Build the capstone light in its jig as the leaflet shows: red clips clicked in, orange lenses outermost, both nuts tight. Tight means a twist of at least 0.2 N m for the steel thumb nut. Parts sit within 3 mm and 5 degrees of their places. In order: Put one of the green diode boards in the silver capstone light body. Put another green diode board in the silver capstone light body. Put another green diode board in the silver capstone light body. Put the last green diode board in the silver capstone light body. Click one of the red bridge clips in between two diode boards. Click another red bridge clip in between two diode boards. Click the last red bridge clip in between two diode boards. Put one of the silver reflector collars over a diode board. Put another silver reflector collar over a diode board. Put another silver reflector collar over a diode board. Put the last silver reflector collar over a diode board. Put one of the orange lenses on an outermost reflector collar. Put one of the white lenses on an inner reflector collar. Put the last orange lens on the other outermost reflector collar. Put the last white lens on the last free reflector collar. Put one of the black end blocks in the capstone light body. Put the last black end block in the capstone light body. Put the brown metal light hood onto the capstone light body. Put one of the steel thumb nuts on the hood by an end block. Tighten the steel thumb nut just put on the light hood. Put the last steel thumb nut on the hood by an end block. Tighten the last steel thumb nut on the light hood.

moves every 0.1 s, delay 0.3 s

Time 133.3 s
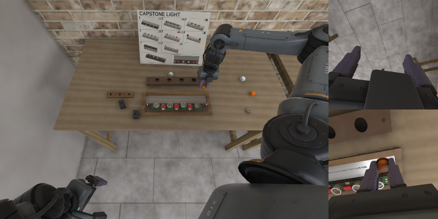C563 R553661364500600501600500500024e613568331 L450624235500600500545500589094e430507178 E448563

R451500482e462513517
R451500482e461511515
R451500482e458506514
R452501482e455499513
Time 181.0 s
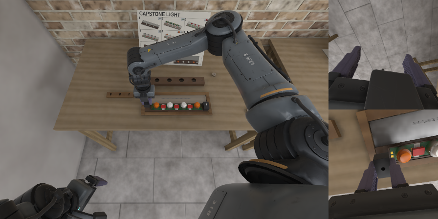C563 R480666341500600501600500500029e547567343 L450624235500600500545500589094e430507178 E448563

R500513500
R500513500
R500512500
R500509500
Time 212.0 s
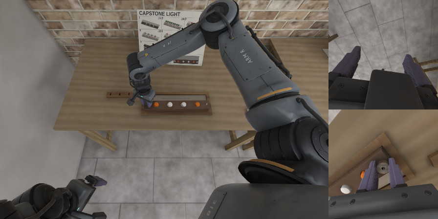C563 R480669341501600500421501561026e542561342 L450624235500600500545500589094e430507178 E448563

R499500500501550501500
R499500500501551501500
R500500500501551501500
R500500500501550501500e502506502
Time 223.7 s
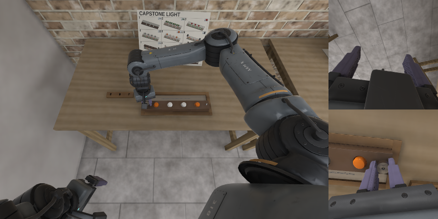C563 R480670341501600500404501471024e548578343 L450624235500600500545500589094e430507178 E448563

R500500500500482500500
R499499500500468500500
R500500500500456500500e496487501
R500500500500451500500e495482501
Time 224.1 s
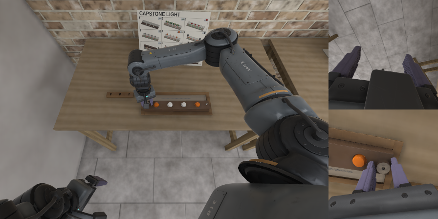C563 R480670341500600500410500456034e549578343 L450624235500600500545500589094e430507178 E448563

R500499500500449500500
R500500500500449499500
R500501500500450499500e497491499
R500500500500450500500
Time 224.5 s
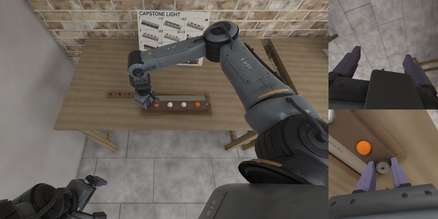C563 R480670341500600500462500407034e547573343 L450624235500600500545500589094e430507178 E448563

R500499501500449500500
R501500500500450499500e496492500
R500500499499450499500
R500500500499449500500
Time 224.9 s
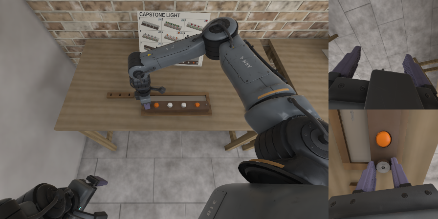C563 R480671341500600501538501408034e546570343 L450625235500600500545500589094e430508179 E448563

R500500501500449500500
R500500500500450499500
R499500499500450500500
R500500500500449500500
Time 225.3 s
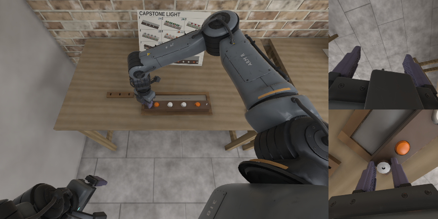C563 R480670341500600501592500461034e544566343 L450624235500600500545500589094e430507178 E448563

R501500501500450499500e496489499
R500500500499450500500
R499499500499449500500
R501500500500450499500e500498500
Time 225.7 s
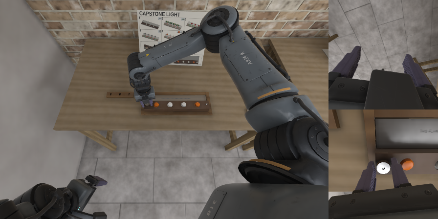C563 R480670341501600501593499537034e543562342 L450624235500600500545500589094e430507178 E448563

R500500500500450500500
R500501500500450500500e500501500
R499499500500449500500e500502500
R500500500499449499500
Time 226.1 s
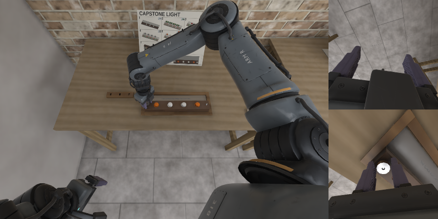C563 R480670341500600500540499592034e542560342 L450624235500600500545500589094e430507178 E448563

R501500500499450499500e500502500
R500500500500450500500
R501501500500450500500e500500500
R500500500500449500500
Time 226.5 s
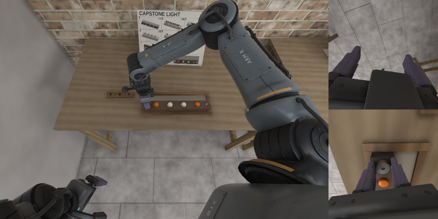C563 R480669341501600500464500593034e542560342 L450624235500600500545500589094e430507178 E448563

R500500500500449499500
R499499500499449499500
R499500500499453500500
R500500500500471500500
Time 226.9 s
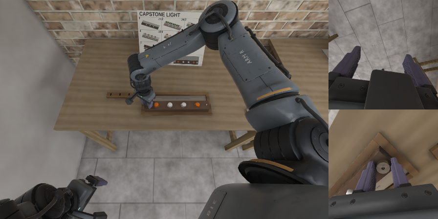C563 R480670341501600501409500540034e541559341 L450625235500600500545500589094e430507178 E448563

R501500500
hold
hold
R500500500500502500466
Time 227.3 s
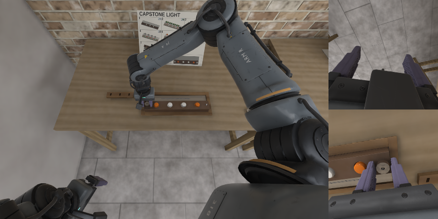C563 R480670341501600501400501496034e539556341 L450625235500600500545500589094e430507178 E448563

R500500500500504500500
R500500500500510500500
R500500500500518500500
R499500500500532501500
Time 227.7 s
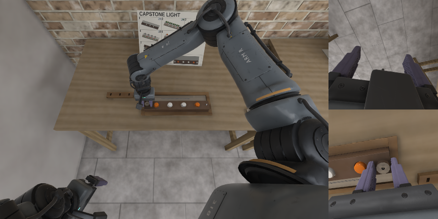C563 R480670341501600501400501499034e540557341 L450625235500600500545500589094e430507178 E448563

R499500500500544501500
R500500500500549501500
R500500500501551501500
R499500500501550501500
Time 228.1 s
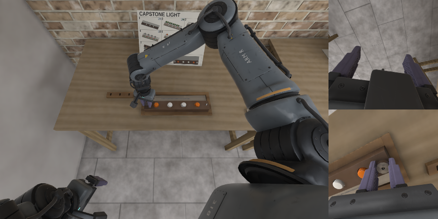C563 R480670341501600500410501545026e541560342 L450625235500600500545500589094e430507178 E448563

R499500500501550501500
R499500500501551501500
R499500500501551501500e504506501
R500500500501550501500
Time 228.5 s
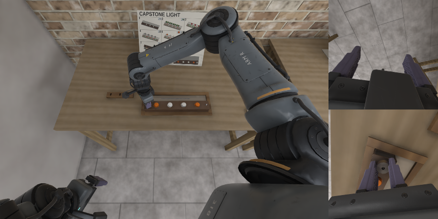C563 R480670341501600500467500595026e544565343 L450625235500600500545500589094e430507178 E448563

R500500500501548500500
R500500500501536500500
R499500500501523500500
R500500500501518500500
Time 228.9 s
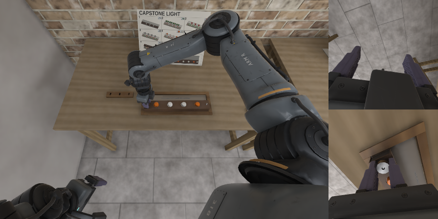C563 R480669341500600500543500590026e545567343 L450623235500600500545500589094e430507178 E448563

R500500500501517500500
R500500500500517500500
R500500500500519500500
R500500500501531500500
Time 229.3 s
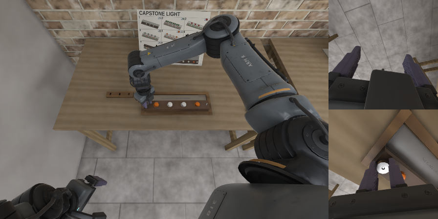C563 R480669341500600500569500573026e546569343 L450624235500600500545500589094e430507178 E448563

R500500500501544500500e499505500
R500500500500549500500
R500500500500550500500
R500500500500550500500
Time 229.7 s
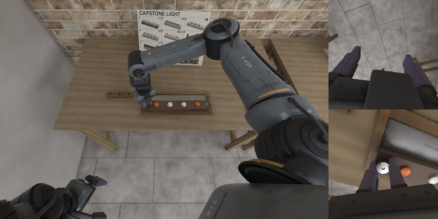C563 R480669341500600501595500532026e547571343 L450624235500600500545500589094e430507178 E448563

R500500500501550500500e501506499
R500500500501551500500e498497500
R500500500501551501500
R500500500501550501500e502504500
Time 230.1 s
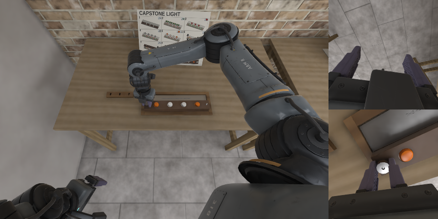C563 R480670341501600500590499457026e548576343 L450624235500600500545500589094e430507178 E448563

R500500500500550501500e499498500
R500500500501551501500
R500500500501551500500e501503500
R500500500501551500500e499498500
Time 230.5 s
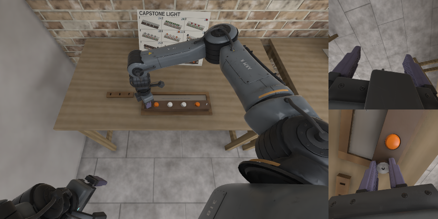C563 R480670341501600500534500406026e548575343 L450624235500600500545500589094e430507178 E448563

R500500500501548500500e499497500
R500500500501536500500
R500500500501523500500
R500500500501518500500
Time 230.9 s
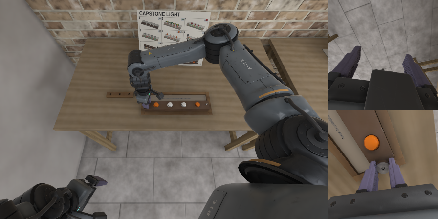C563 R480670341501600500459500409026e548575343 L450624235500600500545500589094e430507178 E448563

R500500500501517500500
R500500500501516500500
R500500500501519500500
R500500500500531500500e500501500
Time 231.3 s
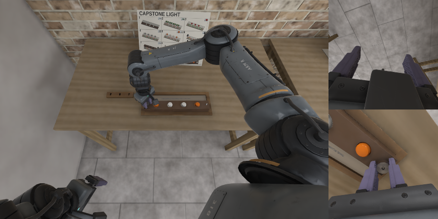C563 R480670341501600500432500427026e548576343 L450624235500600500545500589094e430507178 E448563

R500500500500540500500
R500500500500527500500
R500500500500509500500
hold
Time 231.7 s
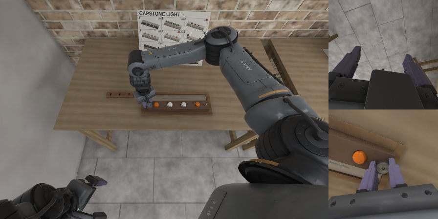C563 R480670341501600500407501464026e548577343 L450624235500600500545500589094e430507178 E448563

hold
R500500500500500500510
R500500500500500500508
R500500500500498500500
R500500500500495500500
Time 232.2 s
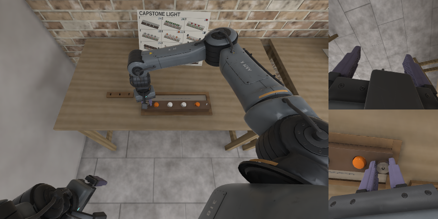C563 R480670341501600500404501471026e548578343 L450624235500600500545500589094e430507178 E448563

R500500500500490500500
R500500500500483500500
R500500500500468500500
R500500500500455500500e497491501
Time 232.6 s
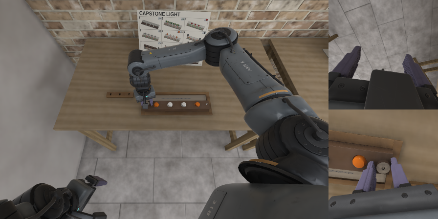C563 R480670341501600500407501463034e548578343 L450624235500600500545500589094e430507178 E448563

R500500500500450500500
R500500500500449499500
R500500500500449499500
R499500500499449500500
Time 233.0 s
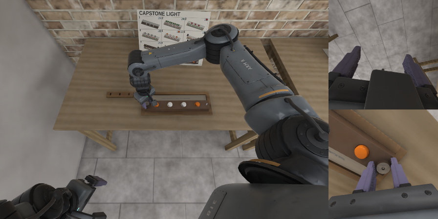C563 R480669341500600501445501416034e548574343 L450623235500600500545500589094e430507178 E448563

R500500500499449500500e497490500
R500500500500449500500
R500500500500449500500
R500500500500449499500
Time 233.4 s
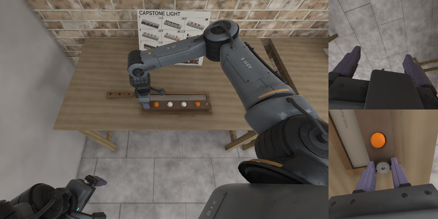C563 R480670341500600500521500402034e547572343 L450624235500600500545500589094e430507178 E448563

R500500500500449499500e495491499
R500499500500449500500
R500499500500449500500
R500500500500449500500e496488499
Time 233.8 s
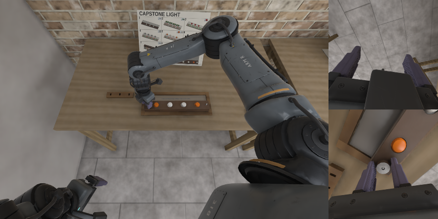C563 R480670341501600501584500446034e545568343 L450624235500600500545500589094e430507178 E448563

R500500500499449500500
R500500501499449499500
R500500500500449499500
R499500500500449500500
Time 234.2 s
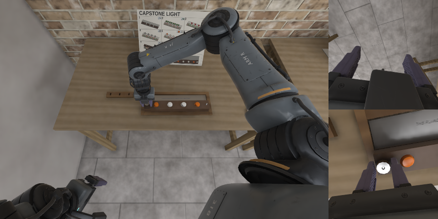C563 R480670341500600500598500521034e544564343 L450624235500600500545500589094e430507178 E448563

R500500500500449500500
R501500500500449500500e498496499
R500500500499449500500e500500500
R500500500499449499500e502502501
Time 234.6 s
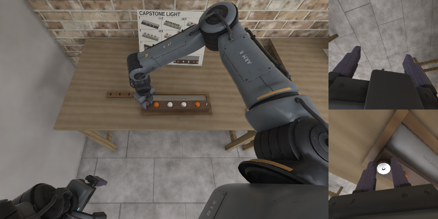C563 R480670341501600501554499584034e542560342 L450624235500600500545500589094e430507178 E448563

R500500500500449500500e501502500
R500500500500449500500e500499500
R500500500500449499500e499501500
R500500500500452499500
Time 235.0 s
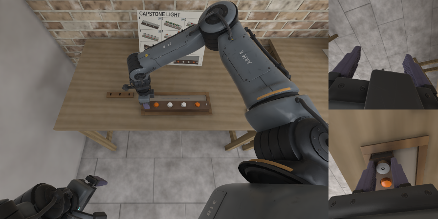C563 R480670341500600501478500597034e542560342 L450624235500600500545500589094e430507178 E448563

R501500500499471500500e501501500
R500499500499490500500
hold
hold
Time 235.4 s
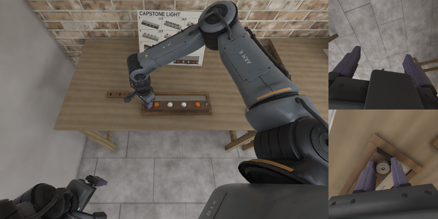C563 R480670341500600501424500564034e542560342 L450624235500600500545500589094e430507178 E448563

R500500500500502500466
R500500500500505500500
R500500500500510500500
R500500500501518500500
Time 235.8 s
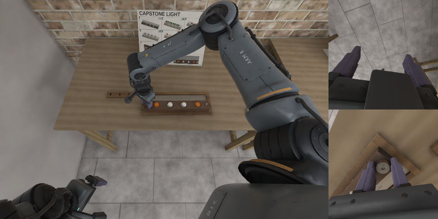C563 R480670341501600500423500564034e542560342 L450624235500600500545500589094e430507178 E448563

R500500500501532501500
R500500500500544501500
R500500500500549500500
R500500500500550500500
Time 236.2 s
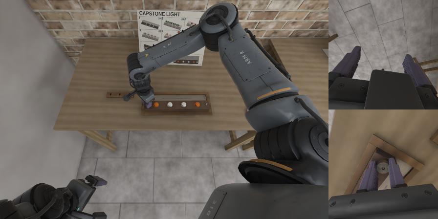C563 R480670341500600501446500584025e543562342 L450624235500600500545500589094e430507178 E448563

R500500500500550501500
R500500500501550500500e503507500
R500500500501550500500
R500500500501550501500
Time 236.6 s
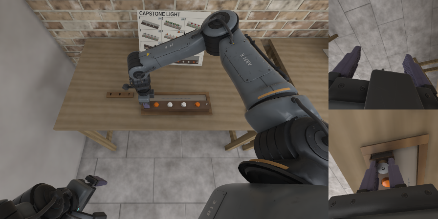C563 R480670341501600500519500598024e545567343 L450624235500600500545500589094e430507178 E448563

R500500500501550500500
R500500500501550500500e501506500
R500500500501550500500
R500500500501550500500
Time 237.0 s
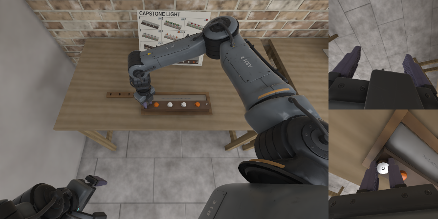C563 R480670341501600500582500557024e546571343 L450624235500600500545500589094e430507178 E448563

R500500500501550500500
R500500500501551500500e501506500
R500500500501551500500
R500500500501550500500e498497500
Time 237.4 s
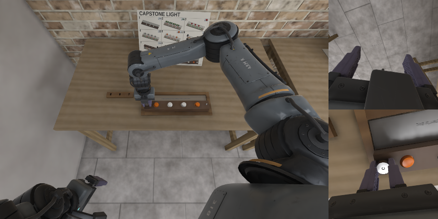C563 R480670341501600500599499483024e547575343 L450624235500600500545500589094e430507178 E448563

R500500500501550501500
R499501500501548501500
R499500500500537500500e500501499
R500500500500486500500 Le500500500
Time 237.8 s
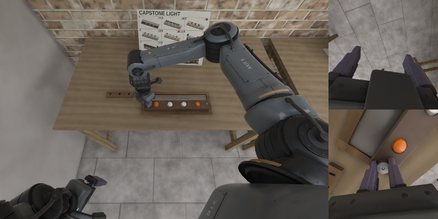C563 R480669341501600501559500420024e548574343 L450623235500600500545500589094e430507178 E448563

R501500500500474500500
hold
hold
hold
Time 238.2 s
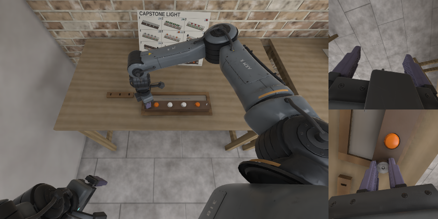C563 R480669341500600500554500416024e548574343 L450623235500600500545500589094e430507178 E448563

R501500500500520500500e499498500
R501500501500538500500
R501500500500530500500e500501500
R500500500
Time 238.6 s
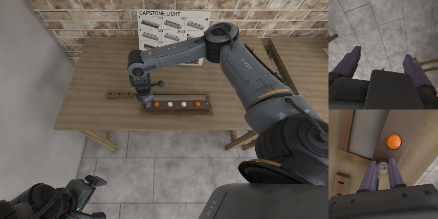C563 R480669341500600501544500410024e548574343 L450623235500600500545500589094e430507178 E448563

hold
hold
R499500500500515500500
R499500500501528500500
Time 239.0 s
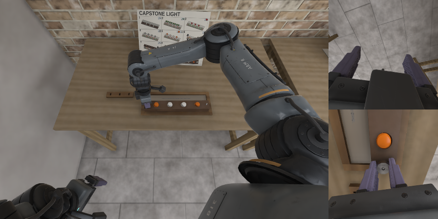C563 R480670341501600500521500402025e548574343 L450624235500600500545500589094e430507178 E448563

R500500500501531500500e500498500
R501500500500529501500e499493501
R500500500500518501500
R500500500500506500500
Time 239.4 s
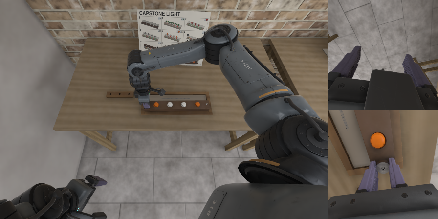C563 R480669341501600501489501401026e547575343 L450624235500600500545500589094e430507178 E448563

hold
hold
R500500500500500500513
hold
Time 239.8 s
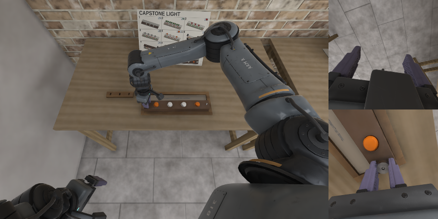C563 R480669341501600500472501404024e547574343 L450623235500600500545500589094e430507178 E448563

hold
hold
hold
hold
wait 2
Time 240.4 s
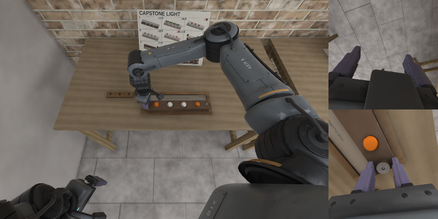C563 R480669341501600500472501404037e547574343 L450623235500600500545500589094e430507178 E448563

R503488500500498500500
R510477500500495500500e510480504
R526479500500488500500e525479506
R542488499500480500500e541486506
R551495498500476500500e550493504
R553499498500476499500
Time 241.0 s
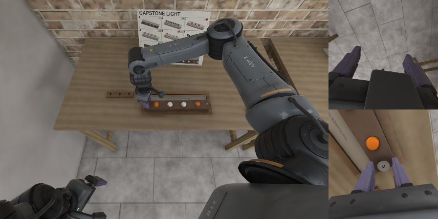C563 R483663341500600501478501402037e554567345 L450623235500600500545500589094e431506177 E448563

R553500498500477499500
R552500497499477500500
R553500498499477500500
R553500498500477499500
